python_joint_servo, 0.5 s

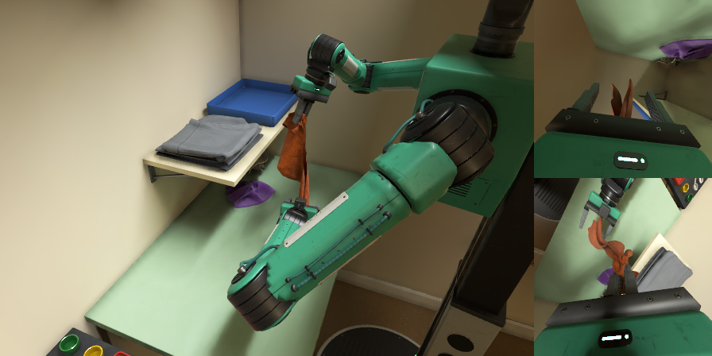R joints 67 27 -60 124 69 -101 119, 480 -27 513, 22 26 -94, 51 79 34, 7. L joints 39 41 -91 106 -153 1 -165, 431 -15 223, 26 -90 -35, 96 28 -1, 85. Torso joints 918. Base. Camera 63 836 953, 43 -71 -56, -85 -53 2
right.servo_j([1.178, 0.466, -1.053, 2.167, 1.212, -1.761, 2.080])
right.gripper.move(0.007)
left.servo_j([0.682, 0.722, -1.585, 1.856, -2.675, 0.010, -2.882])
left.gripper.move(0.085)
torso.move(0.918)
base.move(0.000, 0.000, 0.000)

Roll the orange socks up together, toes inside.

right.servo_j([1.178, 0.466, -1.053, 2.167, 1.212, -1.761, 2.078])
right.gripper.move(0.006)
